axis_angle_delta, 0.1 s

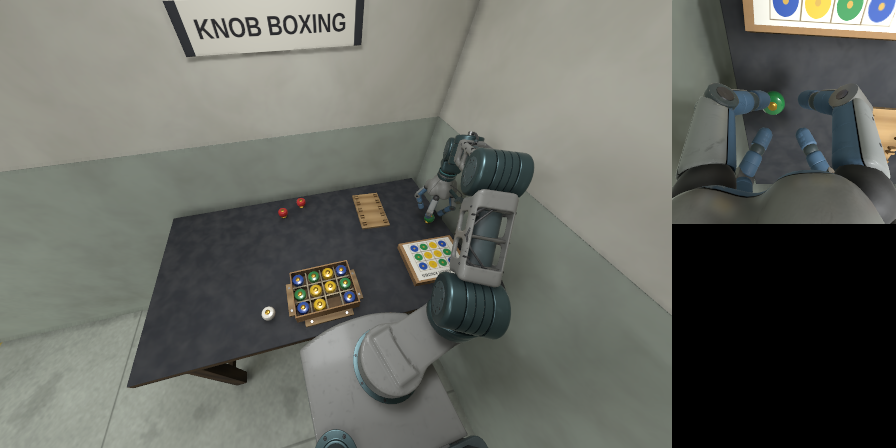R 487 -406 90, -1 0 -100, 74 67 -1, 54, tips 0 -36 157, 37 0 158, 0 37 157, -37 0 158. Base. Camera 13 139 741, 61 -19 -77, -30 -95 0

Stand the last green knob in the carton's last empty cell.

position: 0.6 -0.8 -0.7; rotation: -0.60 -0.79 0.12 0.8; gripper: 5.4; thumb: 0.0 0.0 0.0; index: 0.0 0.0 0.0; middle: 0.0 0.0 0.0; ring: 0.0 0.0 0.0
base: 0.0 0.0 0.0
